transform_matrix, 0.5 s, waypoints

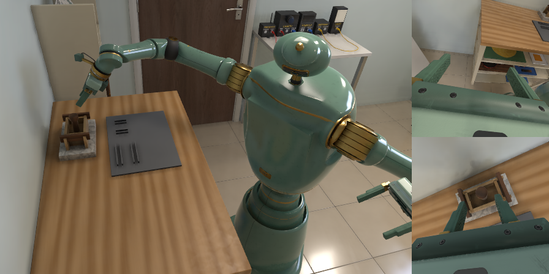R 607 -554 1062, 49 -34 -80, -59 -81 -1, 54. L 254 410 1063, 76 -44 -48, -51 -86 -2, 110. Base. Camera 978 507 1728, -55 -57 -62, -75 66 6
right matrix: 0.648 -0.585 0.488 0.607 -0.477 -0.811 -0.340 -0.554 0.595 -0.012 -0.804 1.062; gripper: 0.054
left matrix: 0.402 -0.513 0.759 0.254 -0.260 -0.858 -0.443 0.410 0.878 -0.019 -0.478 1.063; gripper: 0.110
base: 0.000 0.000 0.000

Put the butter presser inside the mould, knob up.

right matrix: 0.648 -0.586 0.487 0.601 -0.478 -0.810 -0.340 -0.550 0.593 -0.013 -0.805 1.077
left matrix: 0.402 -0.513 0.758 0.254 -0.260 -0.858 -0.443 0.410 0.878 -0.019 -0.478 1.062
